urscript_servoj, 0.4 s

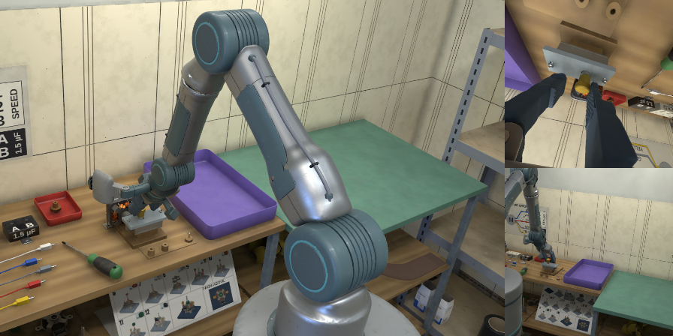R joints 18 47 115 -1 -21 1, 641 -193 97, 61 -19 -77, 30 95 0, 38. Torso joints 261. Camera -208 717 930, 44 -76 -48, -82 -55 12
servoj([0.3085, 0.8214, 2.0002, -0.0112, -0.3707, 0.0129])
rq_move(147)
set_torso([0.261])

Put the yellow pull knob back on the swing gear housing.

servoj([0.3015, 0.8008, 2.0149, 0.0049, -0.3649, 0.0023])
